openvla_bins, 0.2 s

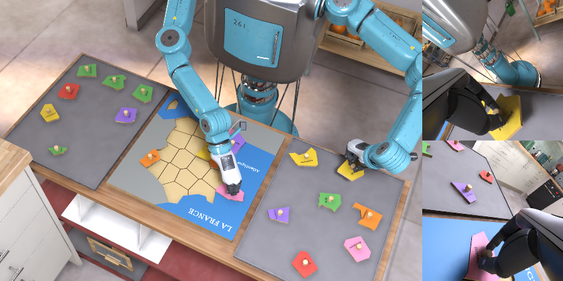R 59 141 1426, 0 60 80, 31 76 -57, 6, tips 15 32 125, 15 62 126, 7 44 63. L 421 74 1424, 0 59 81, 43 73 -53, 1, tips 15 -36 124, 16 -60 125, 6 -45 63. Base. Camera 1281, 1 -58 -81

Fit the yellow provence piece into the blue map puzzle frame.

124 121 120 128 129 129 39 128 123 128 128 133 128 128 128 132 87 115 137 130 105 95 1 128 128 128 128 128 128 128 128 128 128 128 128
